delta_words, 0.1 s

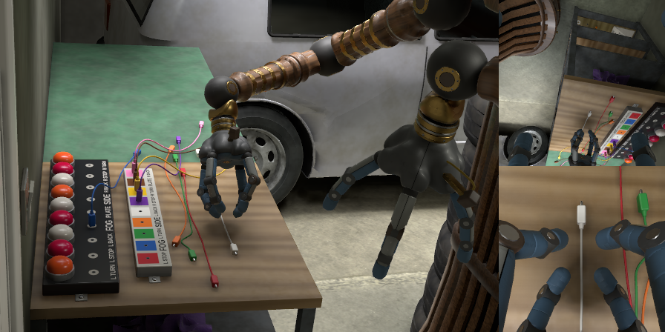R 33 816 1546, 15 74 -65, -80 48 36, 48, tips 0 -33 179, 34 0 179, 0 34 179, -33 0 179. L 287 563 1050, -9 98 19, -35 15 -93, 195, tips 0 110 179, 110 0 179, 0 -110 179, -110 0 179. Base. Camera 885, 4 42 91, 100 -10 0

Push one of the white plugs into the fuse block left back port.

R right 3 down 5 near 15 ccw 1 close 7t500505500i496500500m500494500r505500500 L right 0 B500500500
